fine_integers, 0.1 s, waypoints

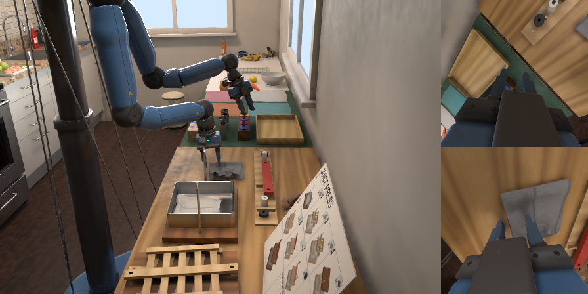R 379 -31 37, 11 -1 -99, 99 -12 11, 45. L 567 193 172, 34 -6 -94, -89 -35 -30, 34. Base. Camera 232 -1426 709, 12 91 -40, 99 -14 -3
37856,-3140,3693,22924,20264,1111,4481,56722,19267,17187,-24218,16987,-4735,3367,0,0,0

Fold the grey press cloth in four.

37870,-3137,3125,22937,20266,1153,4481,56665,19218,17136,-24244,16965,-4741,3367,-21,14,4
